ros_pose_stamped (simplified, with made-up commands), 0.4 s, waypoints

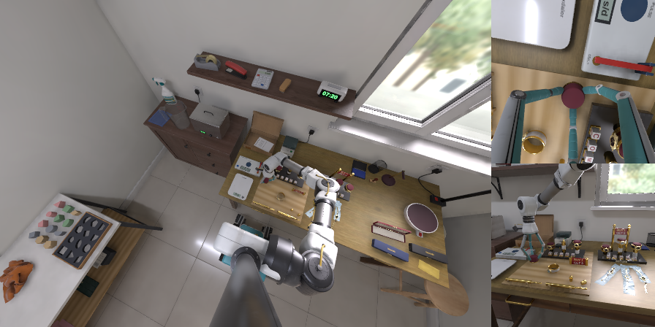R 492 41 36, 0 0 -100, 94 -34 0, 43, tips 0 -28 198, 24 14 199, -24 14 199. Base. Camera 34 19 1259, 39 17 -91, 38 -92 0
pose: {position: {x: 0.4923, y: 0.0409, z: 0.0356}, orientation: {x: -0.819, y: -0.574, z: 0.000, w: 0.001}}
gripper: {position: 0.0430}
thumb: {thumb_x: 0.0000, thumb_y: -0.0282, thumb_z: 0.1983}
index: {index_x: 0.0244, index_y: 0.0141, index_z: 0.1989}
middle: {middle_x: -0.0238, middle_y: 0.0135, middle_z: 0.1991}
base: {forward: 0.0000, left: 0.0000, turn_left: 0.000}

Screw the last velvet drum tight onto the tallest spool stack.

pose: {position: {x: 0.5043, y: 0.0262, z: 0.0607}, orientation: {x: -0.803, y: -0.596, z: 0.001, w: 0.002}}
gripper: {position: 0.0284}
thumb: {thumb_x: 0.0000, thumb_y: -0.0145, thumb_z: 0.1950}
index: {index_x: 0.0061, index_y: 0.0032, index_z: 0.1931}
middle: {middle_x: -0.0057, middle_y: 0.0030, middle_z: 0.1933}
